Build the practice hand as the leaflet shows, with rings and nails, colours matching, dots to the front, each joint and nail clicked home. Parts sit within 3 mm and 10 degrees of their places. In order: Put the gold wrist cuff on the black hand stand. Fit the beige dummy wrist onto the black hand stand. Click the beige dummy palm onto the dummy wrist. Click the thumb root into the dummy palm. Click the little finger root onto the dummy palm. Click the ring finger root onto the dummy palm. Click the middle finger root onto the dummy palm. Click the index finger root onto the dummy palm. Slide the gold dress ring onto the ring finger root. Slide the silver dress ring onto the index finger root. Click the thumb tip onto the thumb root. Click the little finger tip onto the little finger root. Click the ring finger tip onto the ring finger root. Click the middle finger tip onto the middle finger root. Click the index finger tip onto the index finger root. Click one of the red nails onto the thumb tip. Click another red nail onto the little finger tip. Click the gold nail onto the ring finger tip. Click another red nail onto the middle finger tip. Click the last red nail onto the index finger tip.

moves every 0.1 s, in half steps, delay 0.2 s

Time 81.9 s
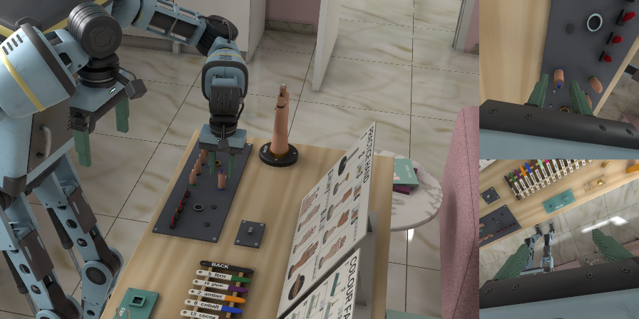C535 R445676506499600500462500408110e382655478 L495770620500600500402500519037e487709696

L500502500
L500500500500500500464
hold
hold
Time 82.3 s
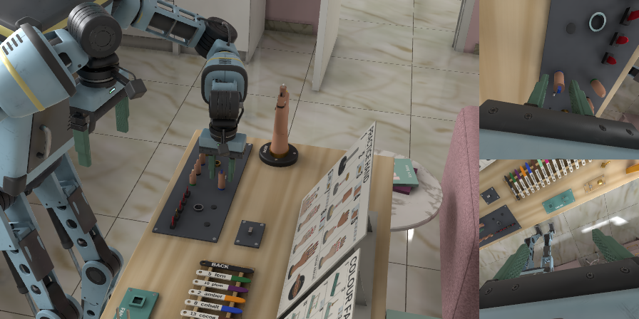C535 R445676506499600500462500408110e382654478 L495772620500600500402500519030e487709696

hold
hold
hold
L500486500
L503470503
